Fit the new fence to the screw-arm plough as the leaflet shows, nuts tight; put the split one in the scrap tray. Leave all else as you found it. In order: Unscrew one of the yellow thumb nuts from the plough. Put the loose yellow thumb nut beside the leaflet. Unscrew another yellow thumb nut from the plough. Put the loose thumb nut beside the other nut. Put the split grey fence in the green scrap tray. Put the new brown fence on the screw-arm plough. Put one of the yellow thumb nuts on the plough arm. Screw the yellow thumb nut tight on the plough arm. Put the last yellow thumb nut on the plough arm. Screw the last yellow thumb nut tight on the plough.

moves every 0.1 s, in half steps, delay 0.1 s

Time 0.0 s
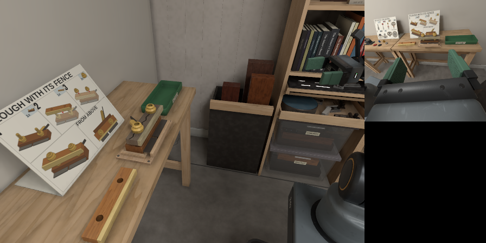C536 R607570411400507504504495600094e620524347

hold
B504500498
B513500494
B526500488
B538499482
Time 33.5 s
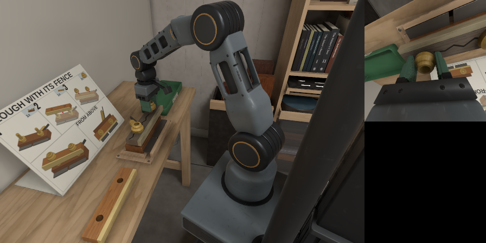C536 R469616436500600500480500402042e524530384

R502500501498382499500
R500500500500382500500
R500500500499384502500
R500500500498384499500
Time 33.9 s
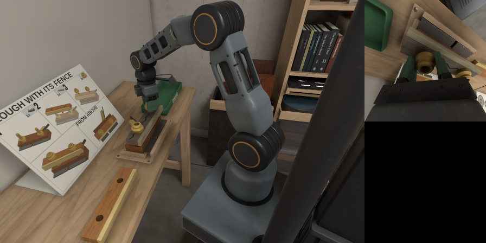C536 R469616436500600500570501429042e524529384

R502500501498382499500
R502498501498382499500
R500496500500384500500
R500494500500384500500
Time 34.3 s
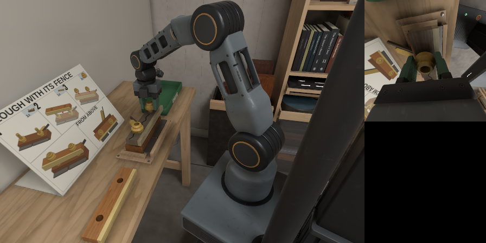C536 R469616436500600500600500508042e524530384

R500494500499390502500
R500496500499432502500
R500498500500476500500
R500500500500496500500
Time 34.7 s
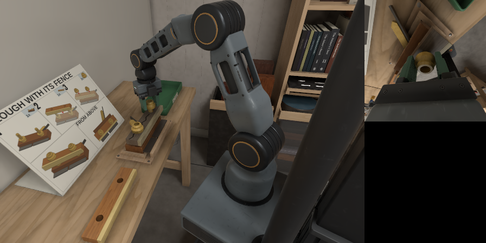C536 R469615436500600500583500556042e524529384

hold
hold
R499476497500504500500
R494452491500510500500
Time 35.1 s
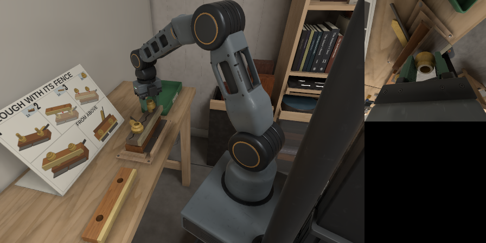C536 R469612436500600500583500555042e525529383

R474446462500534500500
R451458433500562500500
R434474407501584498500
R428492397500594500500
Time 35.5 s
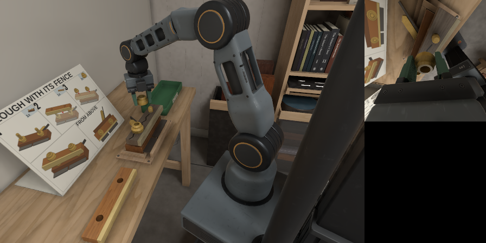C536 R460604423500600500598500518042e525527377

R425500395500598500500
R423500394500600500500
R424502392500600500500
R426508393499600502500
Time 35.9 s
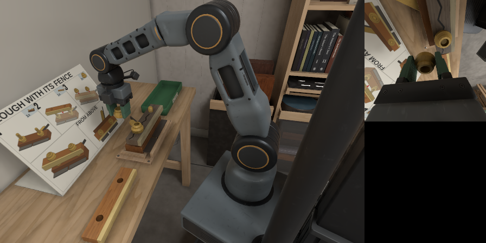C536 R442604398500600501580500440042e518528371

R429524400499600502500
R434548407500600500500
R450582430500600500500
R467610455501598503500
